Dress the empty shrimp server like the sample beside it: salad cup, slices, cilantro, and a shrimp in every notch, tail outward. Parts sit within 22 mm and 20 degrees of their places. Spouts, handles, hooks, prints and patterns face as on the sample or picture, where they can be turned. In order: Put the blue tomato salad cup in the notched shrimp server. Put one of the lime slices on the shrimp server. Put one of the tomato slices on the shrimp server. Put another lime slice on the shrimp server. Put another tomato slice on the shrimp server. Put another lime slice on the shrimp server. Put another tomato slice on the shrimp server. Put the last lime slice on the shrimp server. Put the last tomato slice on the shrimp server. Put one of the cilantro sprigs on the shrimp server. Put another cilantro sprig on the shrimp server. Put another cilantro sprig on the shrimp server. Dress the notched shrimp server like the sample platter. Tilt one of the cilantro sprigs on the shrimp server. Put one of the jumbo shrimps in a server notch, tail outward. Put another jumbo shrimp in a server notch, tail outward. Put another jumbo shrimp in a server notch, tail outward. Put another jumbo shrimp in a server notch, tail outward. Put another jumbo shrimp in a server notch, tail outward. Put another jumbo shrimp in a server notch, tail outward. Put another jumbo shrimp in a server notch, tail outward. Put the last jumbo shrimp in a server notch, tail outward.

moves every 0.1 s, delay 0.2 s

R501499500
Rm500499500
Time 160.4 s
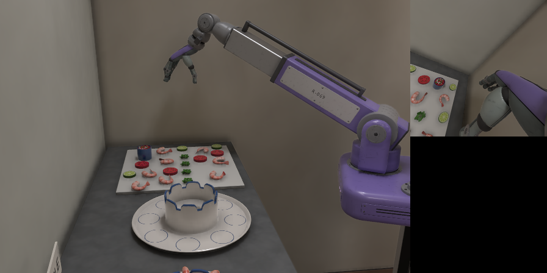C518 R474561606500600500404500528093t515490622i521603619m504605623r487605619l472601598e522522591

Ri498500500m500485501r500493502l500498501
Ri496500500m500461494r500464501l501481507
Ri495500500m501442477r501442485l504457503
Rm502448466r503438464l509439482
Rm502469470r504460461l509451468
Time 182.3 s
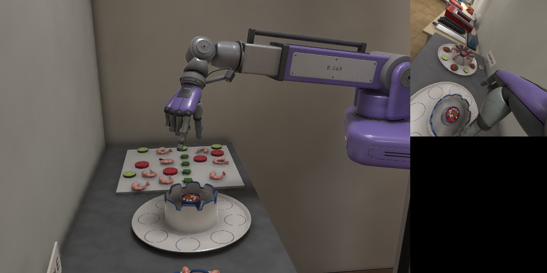C518 R488576475500600500462500408064t515490622i516602619m506536587r492531578l482532570e520530509

R495520562500515500500t500510500i499491502
R495521566501518500500t500509496i499490495
R495521567501521500500t500511489i500489489
R494521567501523500500t500509488i500494491
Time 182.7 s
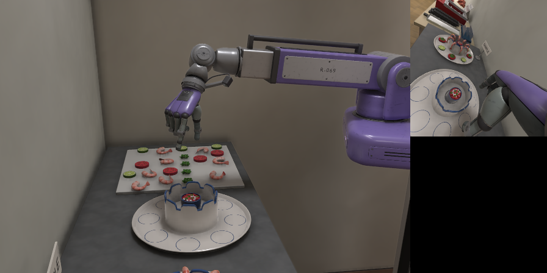C518 R486583495500600499448499415047t515502622i515592622m506536587r492531578l482532570e523536526

R494522567501524500500t500505493i500497493
R494522567501525500500t500502495i501497494
R495521567501526501500t500502499i500499500
R494521567501527501500t500505498i500495500m500500498r500499498l501500499
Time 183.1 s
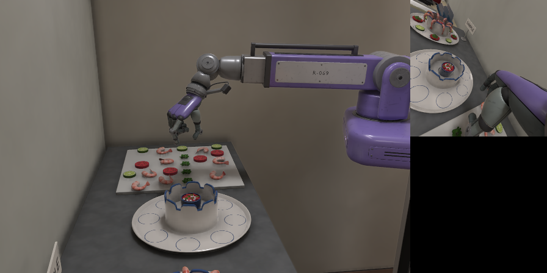C518 R483592521500600499424500434032t515512611i515583611m506536587r492531578l482532570e527544543

R494522567501527500500t500501500i500499500m500501500r499500500l500500501
R494521567501526500500t500503499i501496497m500500499r500500499l501500500
R494521567501526500500t500506499i501493497m501498496r500499496l501499497
R494521568501526500500t500509498i501491497l502499496
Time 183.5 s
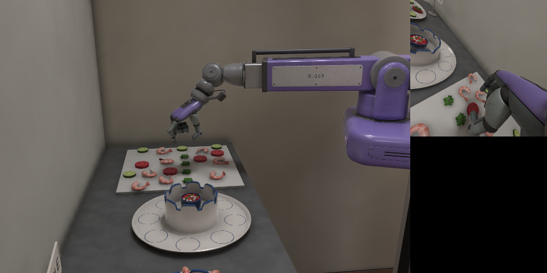C518 R481601547500600499406500465028t515515609i515579610m506536586r491531578l482532570e530551557

R493522568501525500500t500498498i499504499m500501502r500500501l500500502
R493522566501523500500t501498498i500504499m500502503r500501502l500501503
R493522566502521500500t501496499i500506498m500502504r500501503l500501502
R494521563502519500500t500497500i499503500l500501502
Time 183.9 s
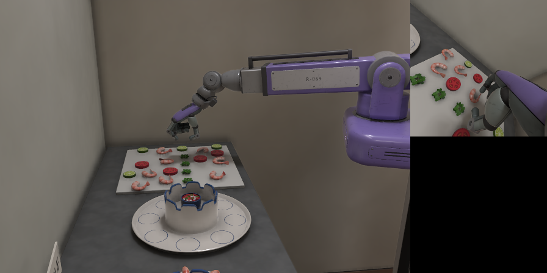C518 R478610573500600499400500498021t515519607i516576607m506535584r492531576l482531568e529558572

R495519556501515500500i499502501
R496516547501512500500
R497514535501508500500
R498511524501505501500
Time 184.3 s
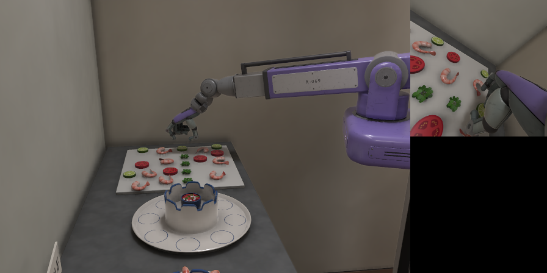C518 R475619599500600499403501523028t516515607i516580607m507536587r492531578l482532571e526564585

R499506512501503501500
hold
hold
hold
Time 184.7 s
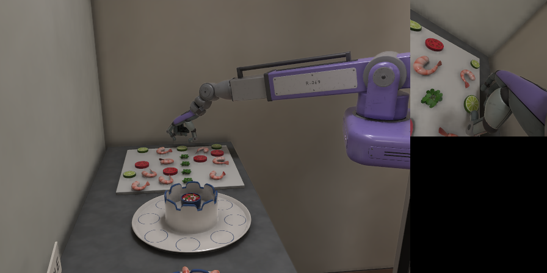C518 R475622605500600500404500528028t516515607i516580607m507536587r492531579l482532571e525567590

hold
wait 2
R500499499
hold
hold
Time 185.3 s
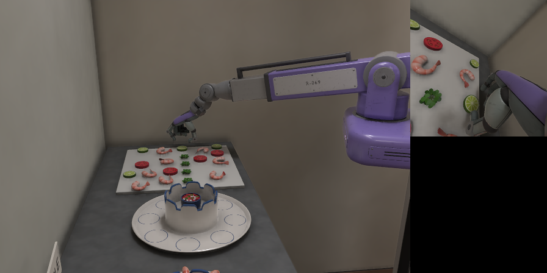C518 R474622605500600500404500528028t516515607i516580607m507536587r492531579l482532571e525567589

hold
R501506500
R501513500
R500517501
R500516501
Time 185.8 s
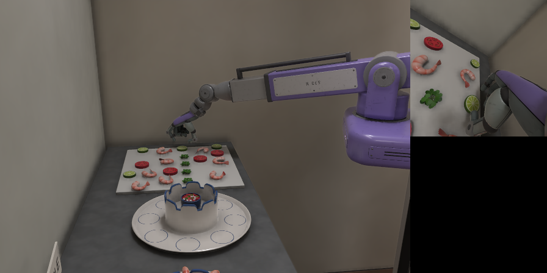C518 R474626605500600500404500528028t516515607i516580607m507536587r492531579l482532571e524569589

R500513500
R501510500
hold
R501501500
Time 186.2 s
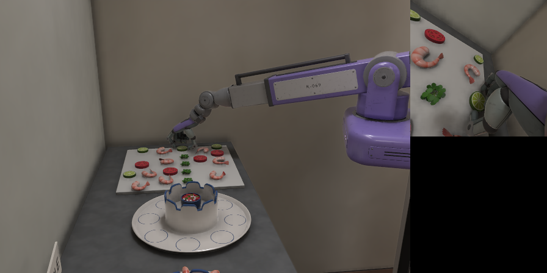C518 R474630605500600500404500528028t516515607i516580607m507536587r492531579l482532571e524574589

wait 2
Rt501504499i501497498
Rt501505498i501495498
hold
R500500501t501504498
Rt501504499i501495500
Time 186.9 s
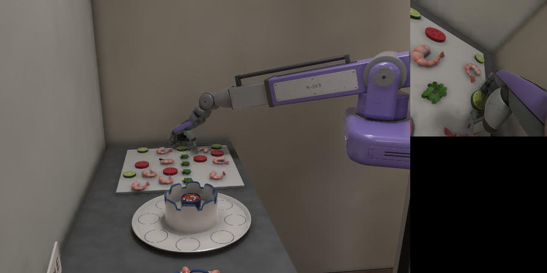C518 R474631605500600500404500528023t516519606i516577606m507536587r492531579l482532571e524575589

Rt500500501i500499499m500500499r500500499l501500499
Rm500499498r500499498
R501500500r500499497
Rt500501500i500499500l500500499
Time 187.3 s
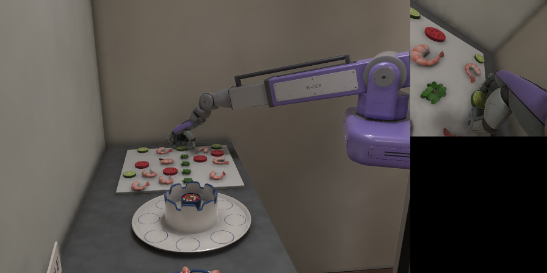C518 R474631605500600500404500528021t517520606i517576605m507536586r492531578l482532570e524575589

hold
Rm500500499
Rl501500500
hold
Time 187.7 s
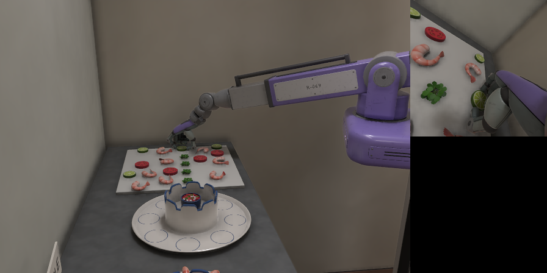C518 R474631605500600500404500528020t517520606i517576605m507535585r492531576l482532569e524575589

R501499500
R501497500
R501493499
R500487491500499500500
R500481481500498500500
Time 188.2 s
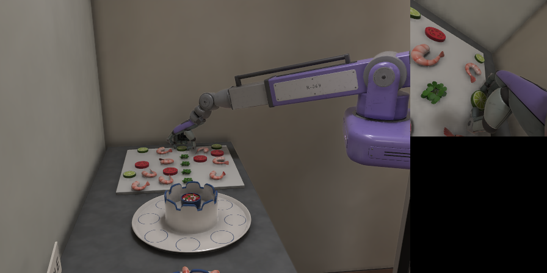C518 R474630605500600500404500528020t517520606i517576605m507536584r492531576l482532568e524574589

R499480462500496500500
R498482447500494500500
R498485436500491500500
R498488431499490500500
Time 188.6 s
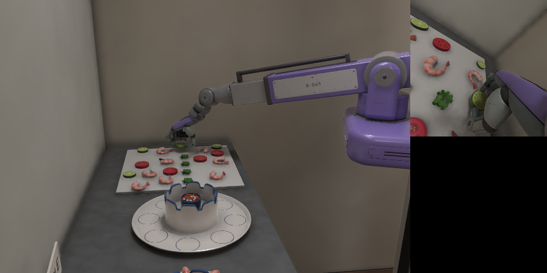C518 R474623592500600501403500523020t517520606i517576605m507536584r492531576l482532568e525568579

R498492430499488500500
R497495429499487500500
R497498429499486500500
R497499429499486500500
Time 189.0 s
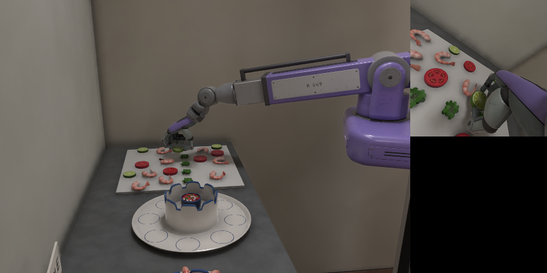C518 R473620568500600501401500510020t517520606i517576605m507536584r492531576l482532568e525565560

R497500429499486500500
R497500429499486500500
R498502430499486500500
R498503430499487500500
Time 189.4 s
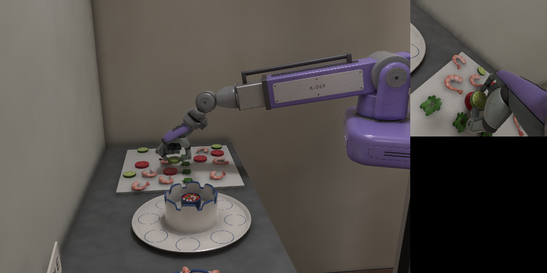C518 R471620540500600501400500492020t517520606i517576605m507536584r492531576l482532568e523565541

R497506430499488500500
R497508432499489500500
R498511440499491500500
R498514449499493500500
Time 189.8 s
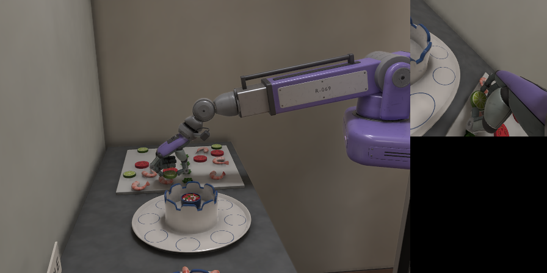C518 R470621513500600501403500475020t517520606i517576605m507536584r492531576l482532568e521566522

R499517465499495500500
R499518480499497500500
R500515492499498500500
R500510497
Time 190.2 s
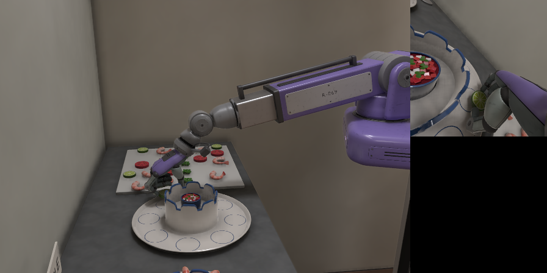C518 R470627495500600501406500467020t517520606i517575605m507536584r492531576l482532568e519572511

hold
R501501501
hold
hold
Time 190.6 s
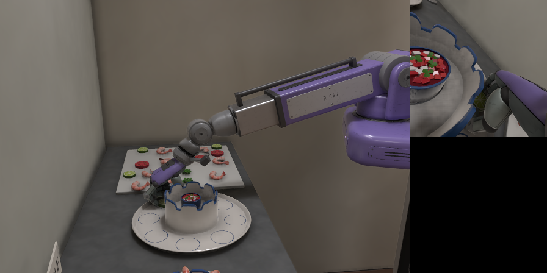C518 R469631493500600500406500466020t517520606i517576605m507536584r492531576l482532568e518574511

hold
hold
hold
R501498501
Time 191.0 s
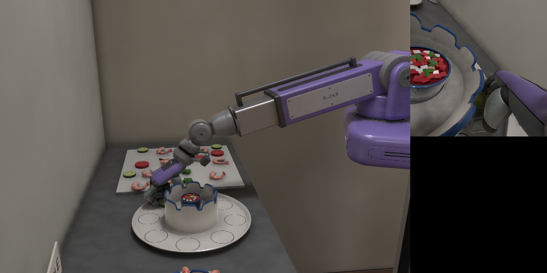C518 R469631493500600500406500466020t517520606i517576605m507536584r492531576l482532568e518574511

Rt500499500i500501500
hold
Rt500499501i500502500
Rt500498501
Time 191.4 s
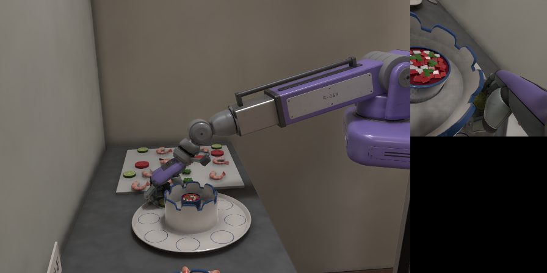C518 R469631493500600500406500466021t517520606i517576605m507536584r492531576l482532568e518574511

Ri500502500r500500501
Rm500500501l500500501
R500493503t499497501i499503502m500501502l500500502
R498485507t498493505i498506507
R493479518500501500500i499506507
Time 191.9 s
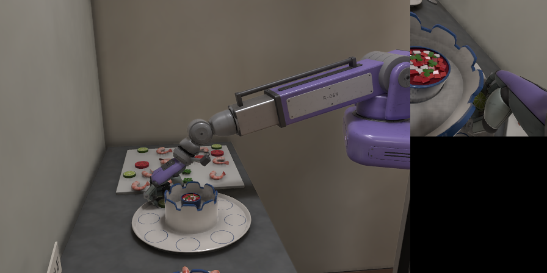C518 R469631493500600500406500466024t517518607i516578605m507536584r492531577l482532569e518574511

R487478534500503500500t499495504m500500501r500501500l500501501
R482481549500504500500i500501502
R478485558500505500500
R477490562500505500500
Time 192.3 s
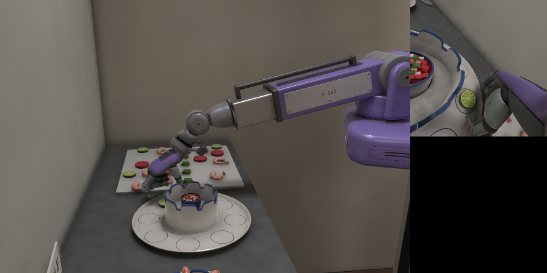C518 R466623502500600500405500468035t515511612i515585612m507536586r492531578l482532570e515567520

R476494563500506500500
R476496563500507501500
R476498563501507501500
R477499562501506500500
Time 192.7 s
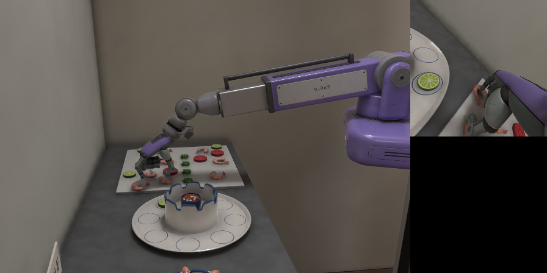C518 R455620529500600499403500476035t515511612i515585613m507536587r492532578l482532570e506565539

R478499560501505500500
R480500555501505500500
R483500547501504501500
R486501536500503501500
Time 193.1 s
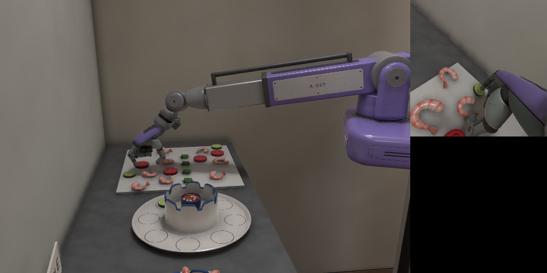C518 R447620550501600500402501482035t515511612i515585613m507536587r492532578l482532570e497566557

R491502526
R495503516
hold
hold
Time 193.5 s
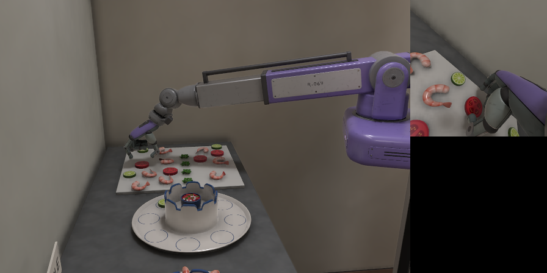C518 R441621564500600499401500486035t515511612i515585613m507536587r492532578l482532570e493567566

hold
hold
R501499501
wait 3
R501508500
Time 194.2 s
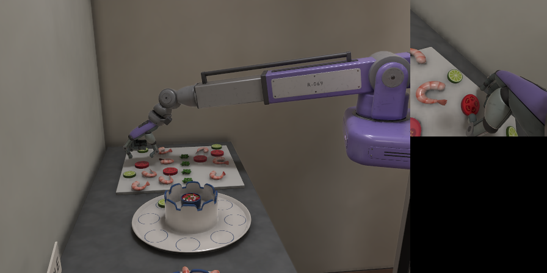C518 R441621564500600500401500486035t515511612i515585613m507536587r492532578l482532570e493567566

R502517500
R501520501
R501516501
R501509501
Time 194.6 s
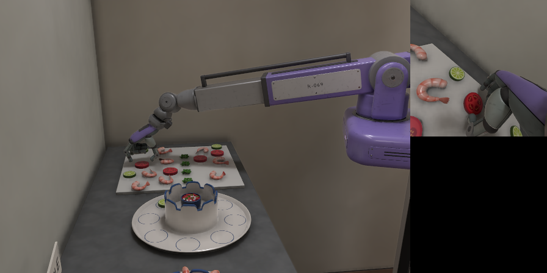C518 R441627564500600500401500486035t515511612i515585613m507536587r492532578l482532570e493572566

hold
hold
R501501500500501500500t500502497i500498497
R501502500t501506495i501495493
R501503500i501495493
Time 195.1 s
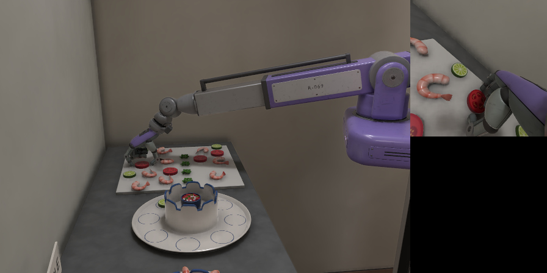C518 R441629564500600500401500486035t515511612i515584613m507536587r492532578l482532570e492574566

R501502500t501505497i501495495
R501501501i500499499
R501501501t500501500i500500501m500500499r500499499l501500500
Rr500499498l501500499
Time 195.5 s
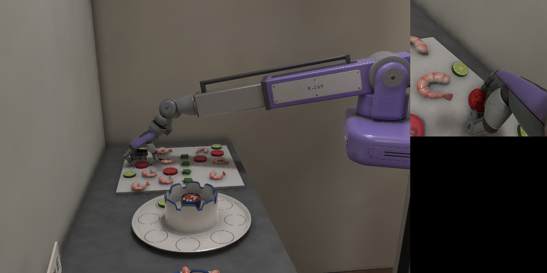C518 R441631564500600500401500487026t516517607i516580606m507536587r492532578l482532570e492575566

Rm500499498
R501501500
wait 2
R501498500i500499499r500500498l501500499
R501494499500499500500
R500488491500498500500
